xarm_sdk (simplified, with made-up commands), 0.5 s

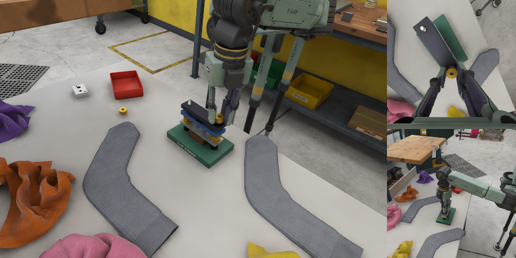R 601 357 129, 0 0 -100, -90 44 0, 22. Base. Camera 959 652 480, -52 -55 -66, -77 64 7
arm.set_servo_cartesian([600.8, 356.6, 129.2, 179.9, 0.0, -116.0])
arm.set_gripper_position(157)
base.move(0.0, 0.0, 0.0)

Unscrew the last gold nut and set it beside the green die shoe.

arm.set_servo_cartesian([600.8, 356.7, 129.2, 179.9, 0.0, -53.0])
arm.set_gripper_position(130)
base.move(0.1, 0.1, 0.0)
